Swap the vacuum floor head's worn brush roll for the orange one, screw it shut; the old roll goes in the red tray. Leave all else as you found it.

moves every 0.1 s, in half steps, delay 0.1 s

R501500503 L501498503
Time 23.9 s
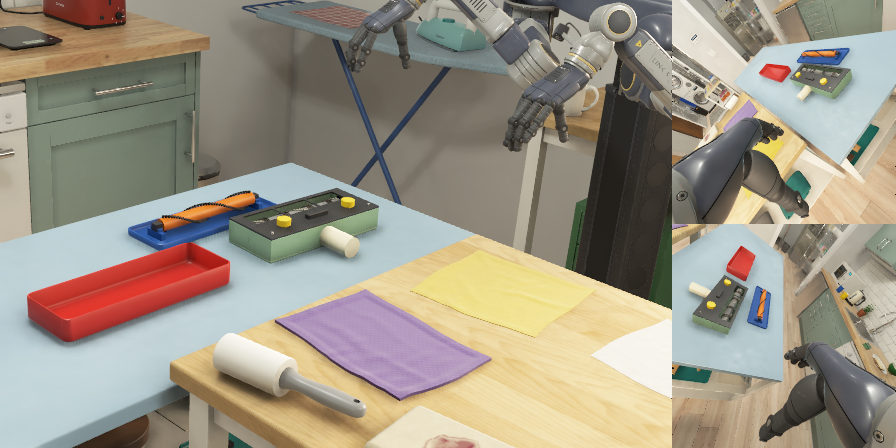C523 R531636786500600500410500456096t515488623i521606624m504606625r487607622l472604602e610632783 L597643694500600500590500544096t515512623i521394624m504394625r487393622l472396602e681638691

B500499501
B501496503
B502492506
B502489510
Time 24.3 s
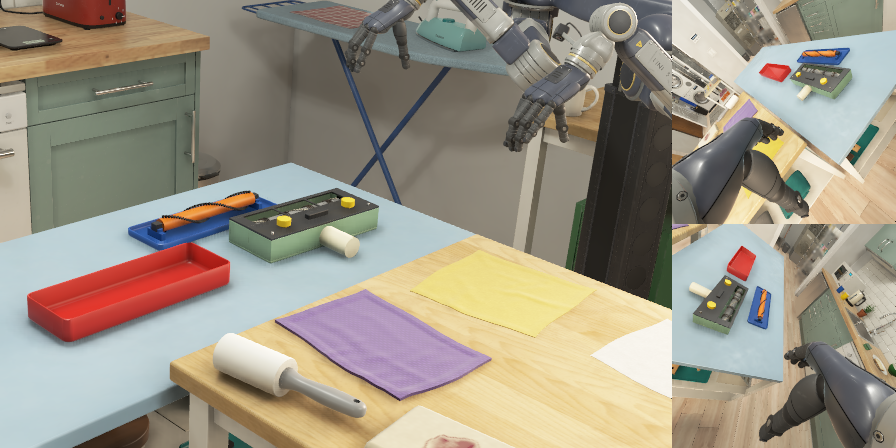C523 R530636785500600500411500455096t515488623i521606624m504606625r487607622l472604602e610632783 L598643695500600501589500545096t515512623i521394624m504394625r487393622l472396602e681638691

B503485513
B504481516
R502498504 B504477518
B505474521
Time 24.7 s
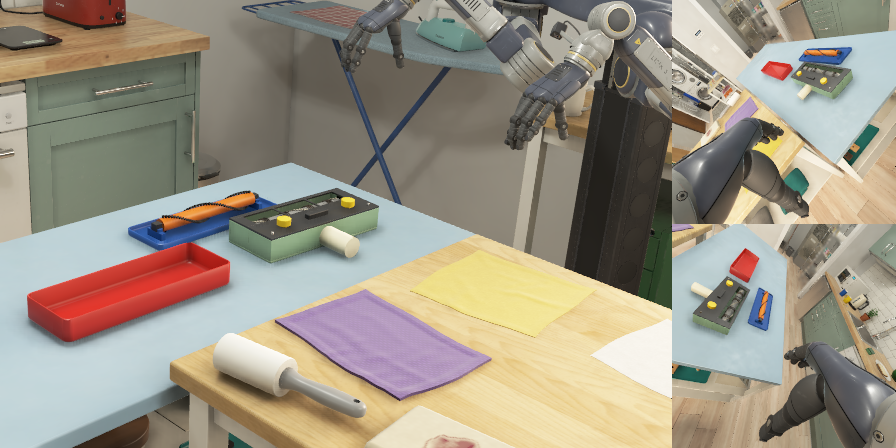C523 R527637786500600500413500451096t515488623i521606624m504606625r487607622l472604602e607632786 L598643698500600500587500549096t515512623i521394624m504394625r487393622l472396602e682638697

B506471525
B507467528
B508464530
B509461533
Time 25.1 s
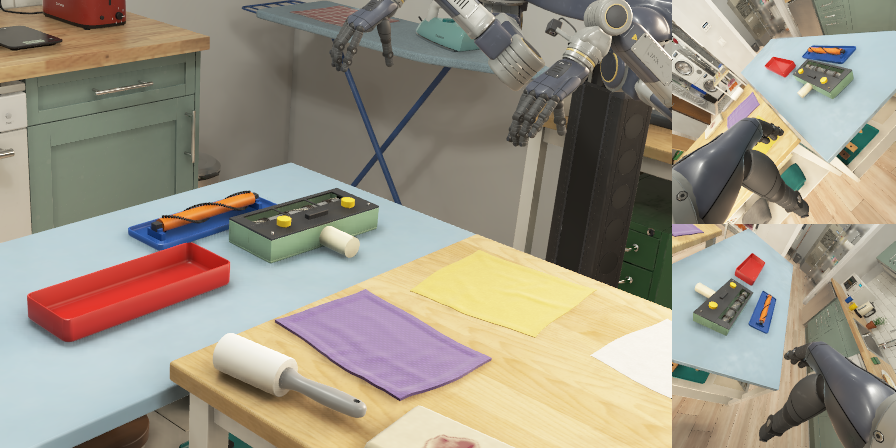C523 R522636786500600500417500445096t515488623i521606624m504606625r487607622l472604602e602632793 L599643704500600500583500555096t515512623i521394624m504394625r487393622l472396602e683638709

B509458536
B510454539
B511451541
B511449543
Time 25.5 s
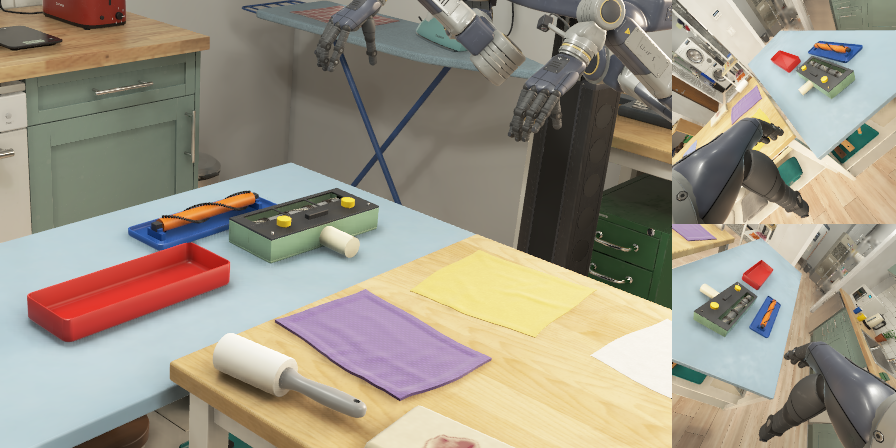C523 R514636786500600500423500436096t515488623i521606624m504606625r487607622l472604602e593632801 L600643713500600500577500564096t515512623i521394624m504394625r487393622l472396602e683638727

B512446545
B513444547
B514442549
B514439551
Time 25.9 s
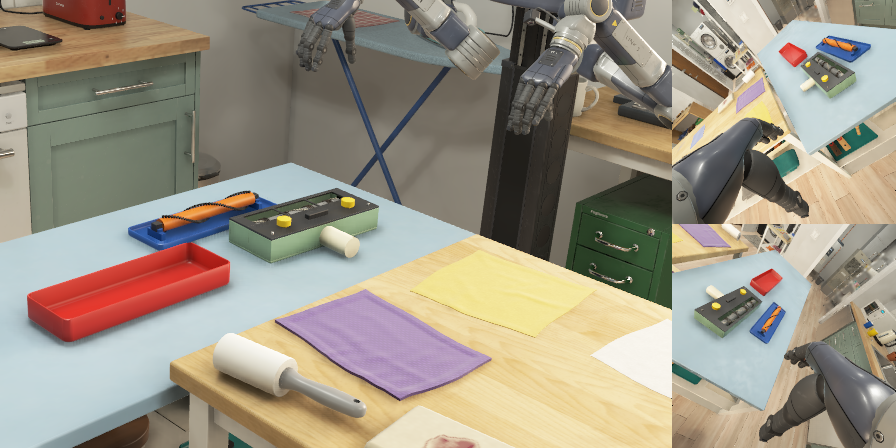C523 R504636785500600500433500426096t515488623i521606624m504606625r487607622l472604602e580632810 L599643725500600500567500574096t515512623i521394624m504394625r487393622l472396602e679638749

B514437553
B515435555
B516434556
B516432558
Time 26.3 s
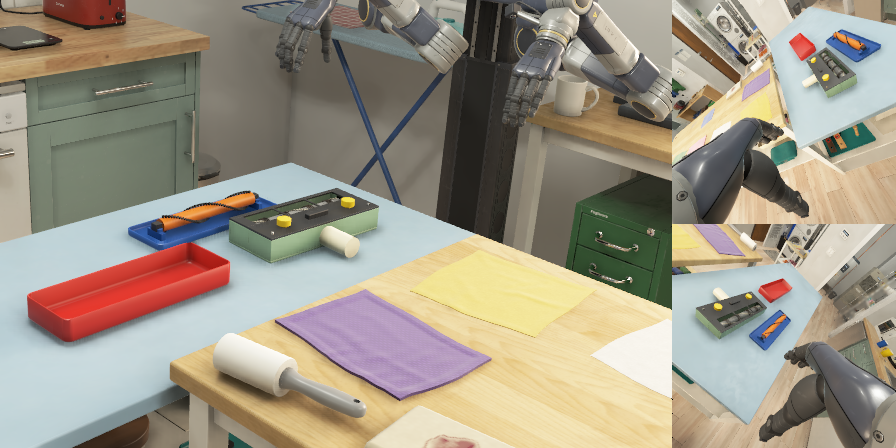C523 R493636781500600500446500416096t515488623i521606624m504606625r487607622l472604602e564632819 L597643738500600500554500584096t515512623i521394624m504394625r487393622l472396602e672638775

B516431559
B517430560
B518429560
B518428561
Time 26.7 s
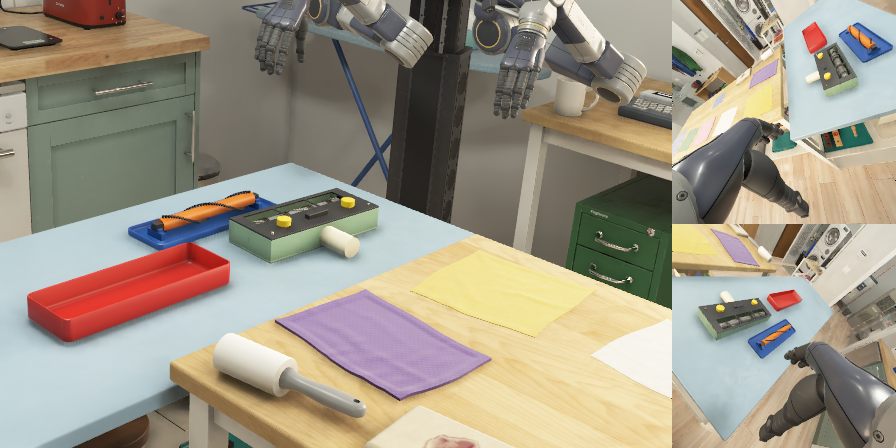C523 R481636775500600500462500407096t515488623i521606624m504606625r487607622l472604602e545632825 L592643751500600500538500593096t515512623i521394624m504394625r487393622l472396602e659638801

B517427561
B517426562
B518426562
B518427563
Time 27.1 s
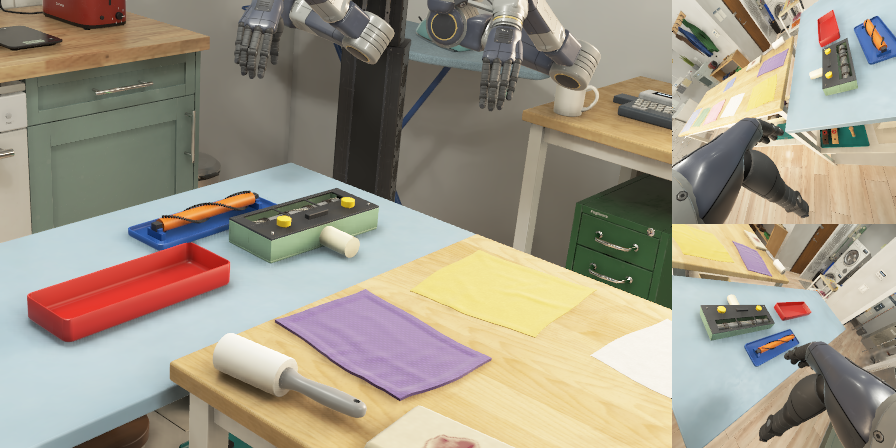C523 R470636767500600500480500402096t515488623i521606624m504606625r487607622l472604602e524632828 L583643764500600500520500598096t515512623i521394624m504394625r487393622l472396602e640638825

B518427562
B518427562
B518427561
B517428561
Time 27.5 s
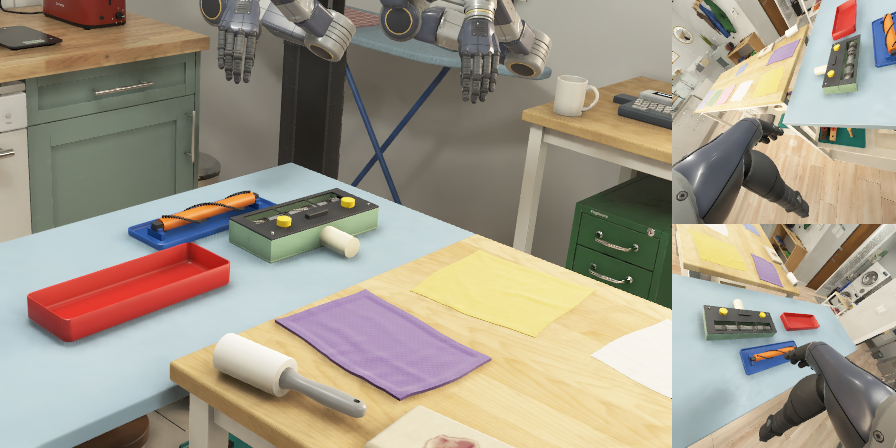C523 R462636757500600500499500400096t515488623i521606624m504606625r487607622l472604602e502632827 L573643775500600500501500600096t515512623i521394624m504394625r487393622l472396602e617638846

B517429560
B517430559
B517431558
B516433557
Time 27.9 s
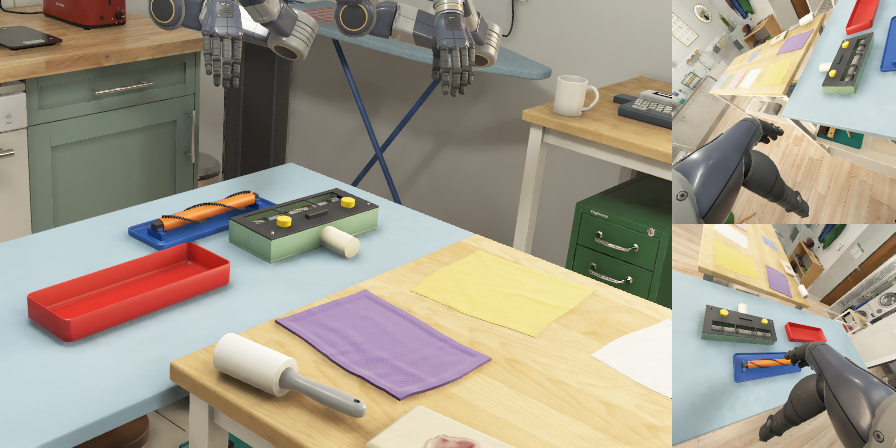C523 R455636745500600500518500402096t515488623i521606624m504606625r487607622l472604602e482632821 L561643784500600500483500598096t515512623i521394624m504394625r487393622l472396602e591638862

B515434556
B515436555
B515438553
B514440551
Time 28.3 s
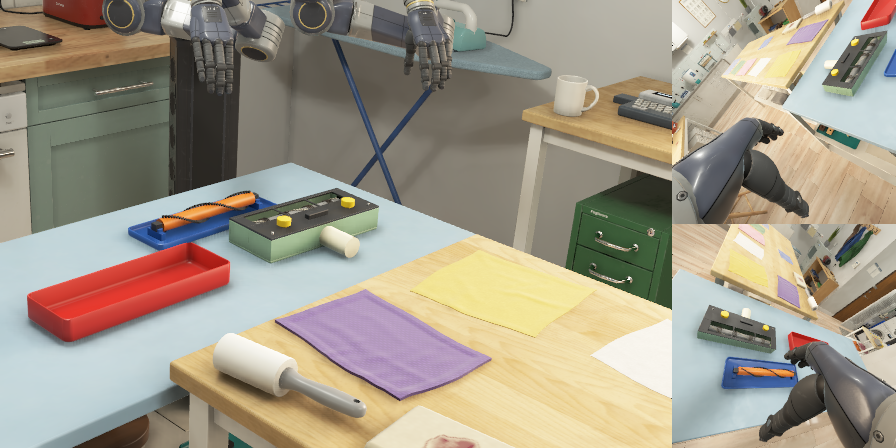C523 R451636734500600500534500406096t515488623i521606624m504606625r487607622l472604602e465632814 L549643790500600500466500594096t515512623i521394624m504394625r487393622l472396602e565638872

B513442548
B512445546
B512447545
B511450543
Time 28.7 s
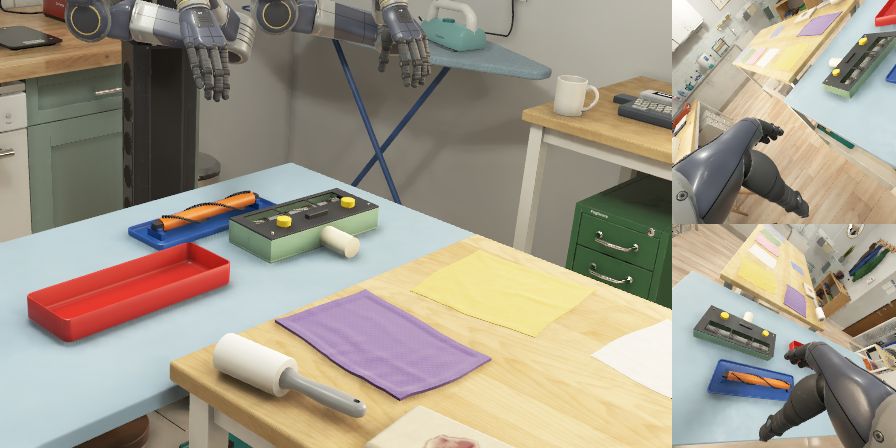C523 R449637723500600500547500412096t515488623i521606624m504606625r487607622l472604602e450632804 L538643793500600500453500588096t515512623i521394624m504394625r487393622l472396602e541638877

B511452540
B510455537
B509458535
B508462532
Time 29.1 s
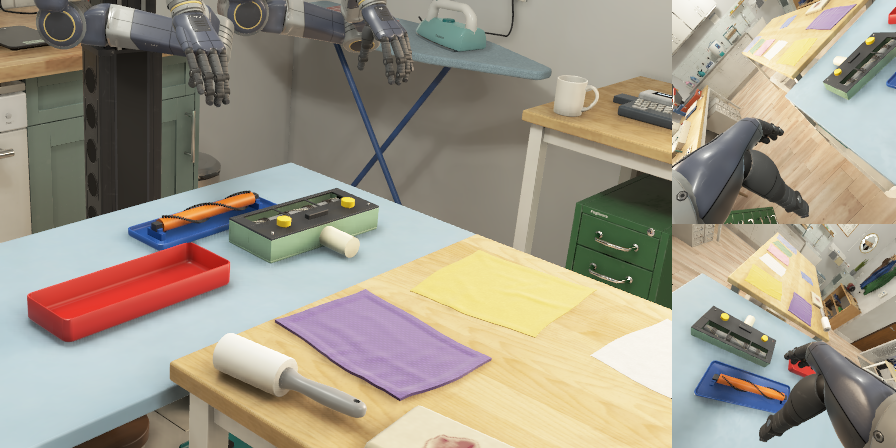C523 R448637715500600500558500418096t515488623i521606624m504606625r487607622l472604602e440632795 L528643795500600500442500582096t515512623i521394624m504394625r487393622l472396602e521638878

B507465529
B507469527
B506472524
B505475521
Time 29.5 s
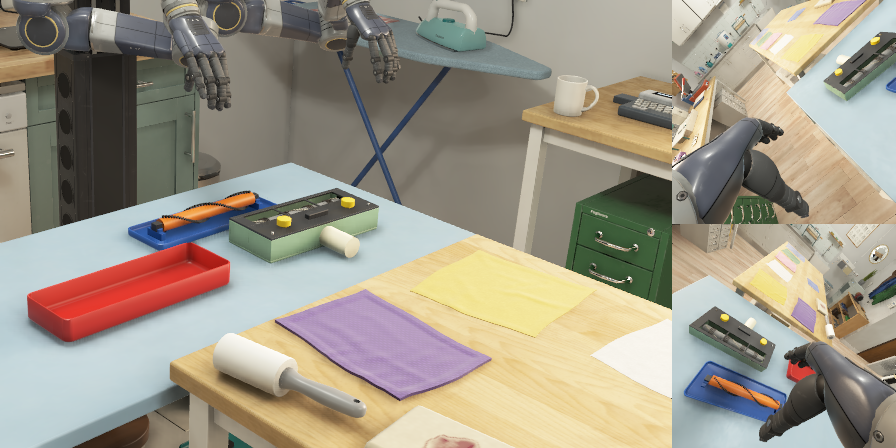C523 R449636709500600500565500424096t515488623i521606624m504606625r487607622l472604602e433632787 L521643795500600500435500576096t515512623i521394624m504394625r487393622l472396602e506638878

B504479518
B503483515
B503486512
B502489508
